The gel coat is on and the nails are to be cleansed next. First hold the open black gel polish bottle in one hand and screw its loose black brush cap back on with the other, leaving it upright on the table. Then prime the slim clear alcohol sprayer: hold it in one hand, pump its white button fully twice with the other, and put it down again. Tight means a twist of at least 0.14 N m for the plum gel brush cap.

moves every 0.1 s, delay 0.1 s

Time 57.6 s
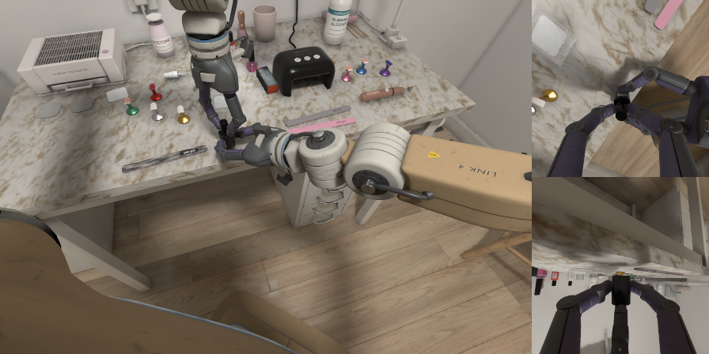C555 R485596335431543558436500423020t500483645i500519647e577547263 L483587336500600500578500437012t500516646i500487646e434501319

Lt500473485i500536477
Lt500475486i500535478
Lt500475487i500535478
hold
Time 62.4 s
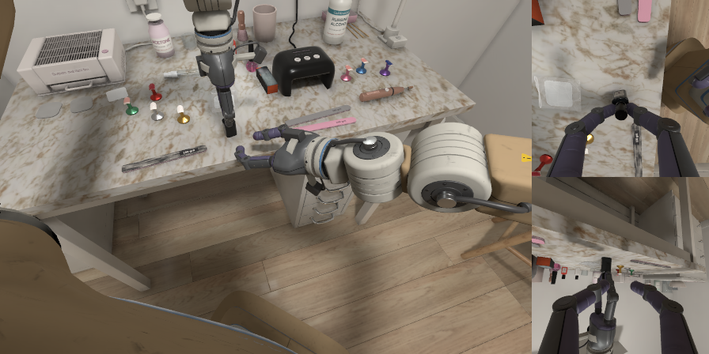C555 R497588325431543558436500423030t500476646i500522647e593541259 L482591349500600500530500405012t500516646i500487646e437510324

Lt500504500i500495500
Lt500508499i500490500
Lt500506500i500492501
Lt500503500
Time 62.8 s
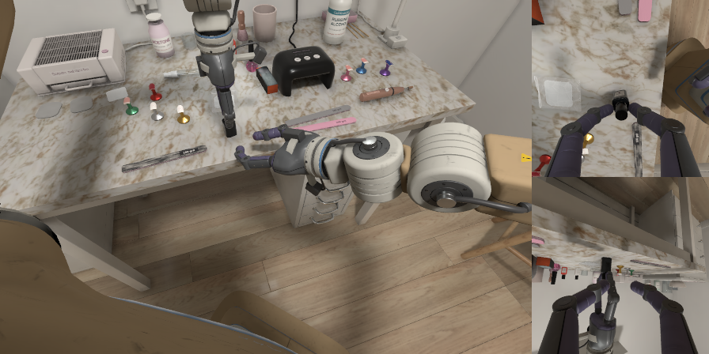C555 R496588325431543558436500423030t500476646i500522647e593541259 L482592349500600500530500405028t500523646i500479646e437510324

hold
hold
L495490497e499492497
L489482496500499500500e494485493
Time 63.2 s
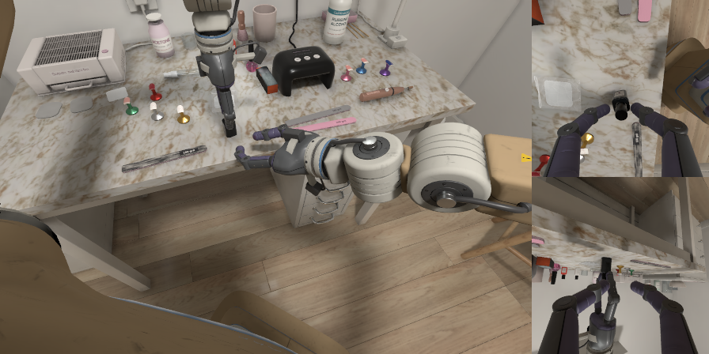C555 R496588325431543558436500423030t500476646i500522647e593541259 L482591349500600500530500405029t500523646i500477647e437510324

R500498498 L484478499501492500500e490481490
L481479505501484499500t500503500i500497500e489482489
L481485514501473497500e490487491
L482493520502464496500t500503500e492493494
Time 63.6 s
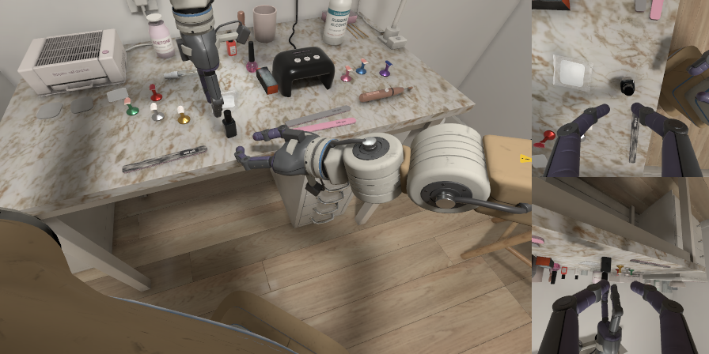C555 R496589325431543558436500423030t500476646i500522647e593541259 L474583352502600501552500415033t500525646i500475647e430502319

L484497523502461496500
L484497524501459496500
L483497524501459495500
L484497524501460494500
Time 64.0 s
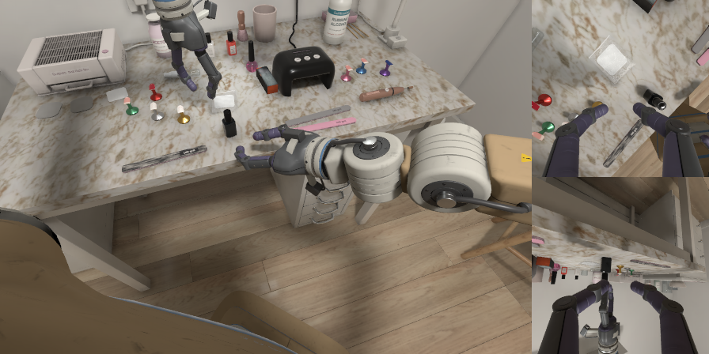C555 R497588325431543558436500423030t500476646i500522647e593541259 L468582361507600504588496452036t500527646i500474647e427502318

L484497525500459494500
L484498524499459494500
L484498524499459493500
L484497524498460492500
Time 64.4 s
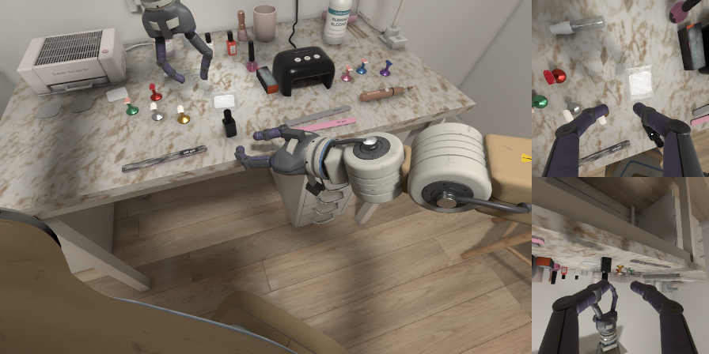C555 R497588325431543558436500423030t500476646i500522647e593541259 L461582373512599509598487511036t500527646i500474647e424505319

L483497524498460492500
L484497524497460492500e506508505
L484497523497461491500e510508507
L484497524496461491500e513509507
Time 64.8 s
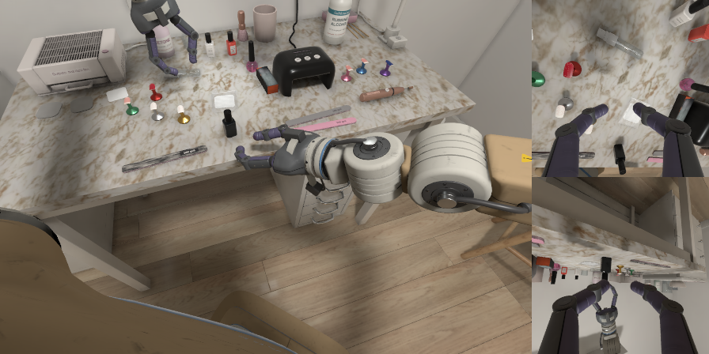C554 R492587331431543558436500423030t500476646i500522647e589540265 L449580390518597513571478567036t500527646i500474647e420508327

L484498524496461491500e517511508
L485498523495461490500e516512508
L486498521495460489500e514515508
L487499518495464490500e510516508
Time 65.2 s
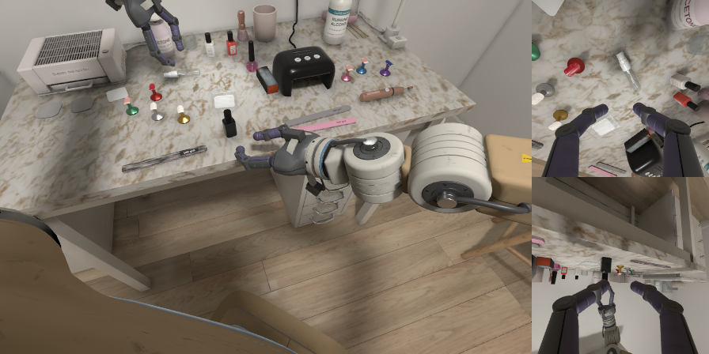C554 R492587331431543558436500423030t500476646i500522647e589539265 L441580402524595519511478597036t500527646i500474647e426513330

L488505517495470491500e508519507
L490510515496479494500e507522508
L494515508498489497500e501518506
L498516501e494509502
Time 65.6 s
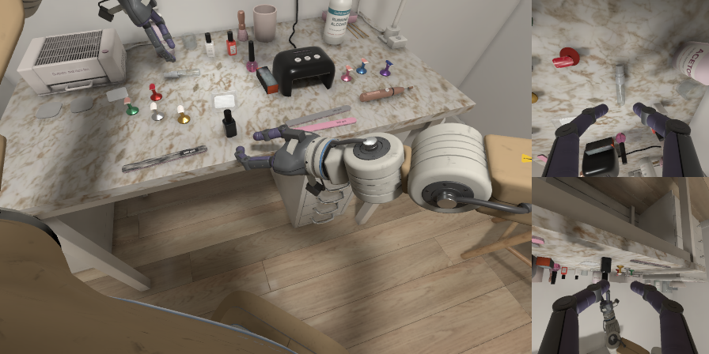C554 R492587331431543558436500423030t500476646i500522647e589540265 L437583409526594520478485596036t500527646i500474647e428518332

L499510498
L500504497
hold
hold
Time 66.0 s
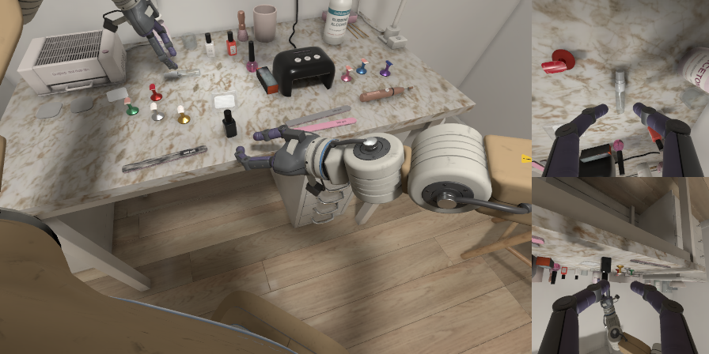C554 R492587331431543558436500423030t500476646i500522647e589540265 L436588409527594521477485596036t500527646i500474647e426520332

hold
hold
hold
hold
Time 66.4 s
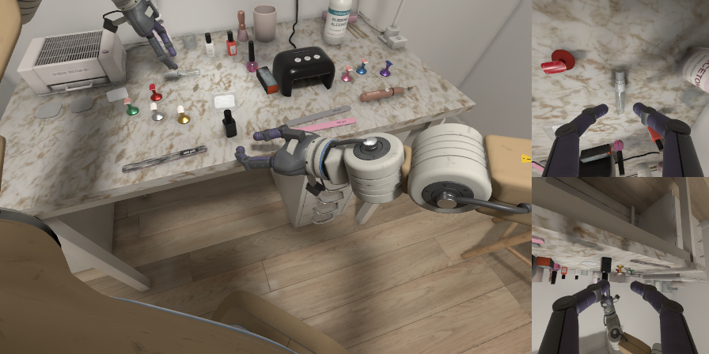C554 R492587331431543558436500423030t500476646i500522647e589540265 L436588409526594521477485596036t500527646i500474647e426520332

L501498496
hold
hold
hold
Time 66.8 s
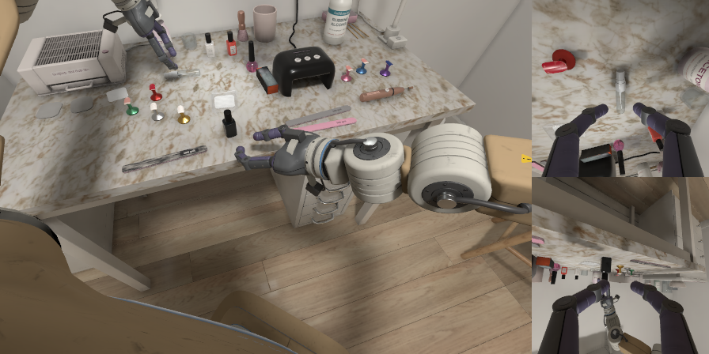C554 R492587331431543558436500423030t500476646i500522647e589540265 L436588409527594521477485596036t500527646i500474647e425520332

L502504498501499500500
L504511499501498500500t500499500i500501500e498505501
L505517500t500496499i500506498e499508502
L506520501500499500500t500497500i500503500e503513504
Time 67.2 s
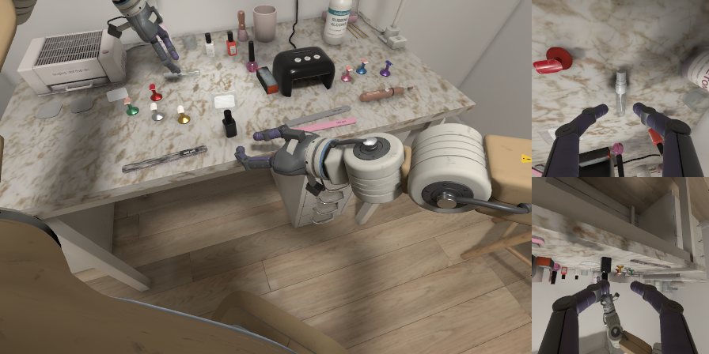C554 R492587331431543558436500423030t500476646i500522647e589540265 L437592410526594522475484596035t500526646i500475647e424520332

L506518501t500496499i500506499e505515505
L504511501t500501500i500499500e505513504
L502505500t500500501i500499500e504510503
L502503499t500500501e503507502
